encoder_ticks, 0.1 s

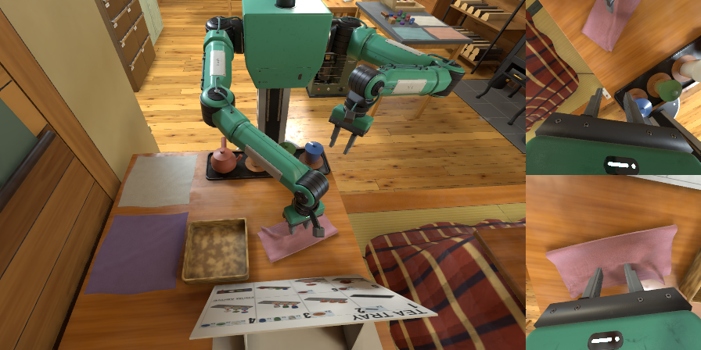R joints 83 3 -94 46 -92 81 -156, 754 -19 42, 0 0 -100, 32 -95 0, 40. L joints 86 39 -77 109 86 -92 25, 564 126 209, 12 -12 -99, -71 -71 0, 40. Torso joints 532. Base. Camera 1104 -180 725, -64 7 -76, 8 100 2
2988,2085,978,2567,997,2975,276,40,3031,2488,1172,3294,3030,997,2333,40,532,0,0,2048

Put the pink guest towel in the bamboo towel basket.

2983,2085,976,2566,995,2970,276,40,3031,2488,1172,3294,3030,997,2333,40,532,0,0,2048
